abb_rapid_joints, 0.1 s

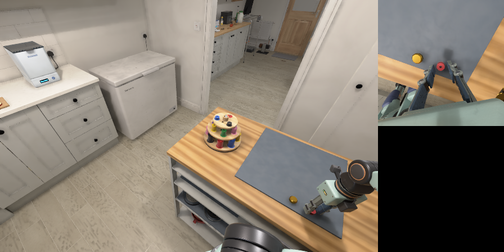R joints -52 -63 -112 117 -73 56 -5, 152 -425 918, 8 -3 -100, -28 -96 0, 38. Torso joints 436. Base. Camera 2 114 1581, 74 -18 -65, -24 -97 0
MoveAbsJ [-52.0,-63.1,-111.7,116.9,-72.8,55.5,-5.1], vmax, fine, tool0;
g_MoveTo 38.0;
Set_torso [436.5];
Set_base [0.0,0.0,0.0];

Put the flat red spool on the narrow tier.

MoveAbsJ [-52.3,-63.5,-112.3,117.0,-73.4,55.1,-4.6], vmax, fine, tool0;
g_MoveTo 17.7;
